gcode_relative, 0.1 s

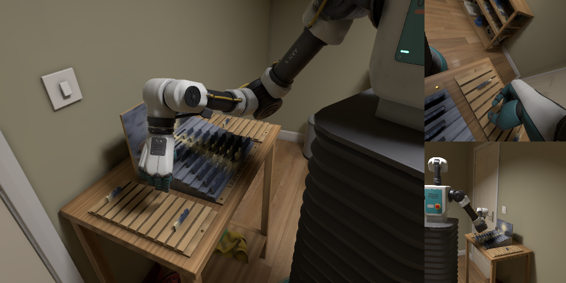R 398 -336 935, -5 -26 -96, 59 77 -24, 5, tips 15 32 124, 15 62 126, 7 43 74, -10 40 66, -22 39 59. Base. Camera 554 158 1354, -44 -74 -52, -84 54 -6

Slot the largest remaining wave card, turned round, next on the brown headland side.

G91 G1 X0.5 Y9.2 Z-3.9 A2.3 B-0.9 C8.1 S5.2
